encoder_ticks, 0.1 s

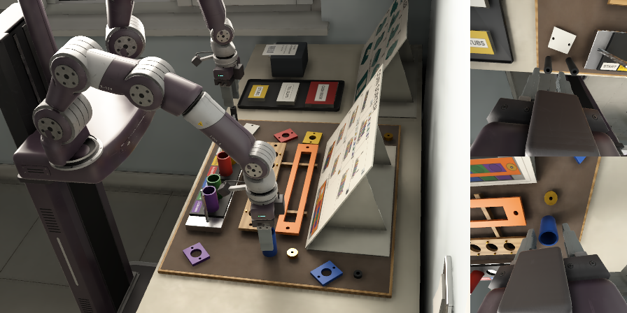R joints 4 32 59 46 0 44 -12, 514 -220 66, 0 0 -100, 14 -99 0, 54. L joints 23 10 42 116 -1 12 -29, 304 292 110, -1 0 -100, -12 -99 0, 36. Torso joints 742. Base. Camera 804 -1191 1071, -26 75 -60, 96 24 -12
2092,2411,2718,2568,2046,2544,1913,54,2308,2162,2527,3369,2038,2183,1718,36,742,0,0,2048

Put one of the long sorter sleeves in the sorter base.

2095,2410,2721,2569,2053,2537,1906,31,2308,2162,2527,3369,2038,2183,1718,36,742,0,0,2048
